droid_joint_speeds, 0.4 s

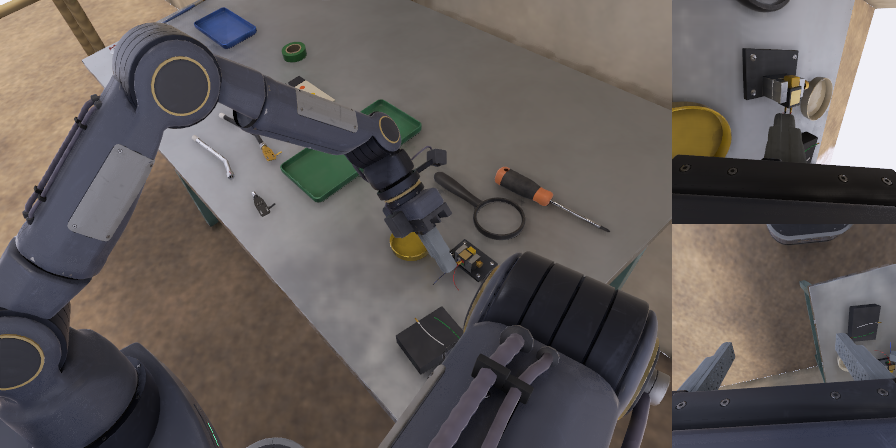R joints -13 20 3 96 -22 71 24, 445 -165 222, 0 0 -100, 0 100 0, 110. L joints 1 58 -12 75 46 55 151, 593 103 35, 10 -71 -70, 12 -69 72, 0. Torso joints 491. Camera 335 -218 681, 19 60 -78, 86 -48 -16

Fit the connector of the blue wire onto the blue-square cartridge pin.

[0.00, 0.00, 0.00, 0.00, 0.00, 0.00, 0.00, 0.00, 0.01, 0.00, 0.01, 0.00, 0.01, -0.01, -0.01, 0.91, 0.000]
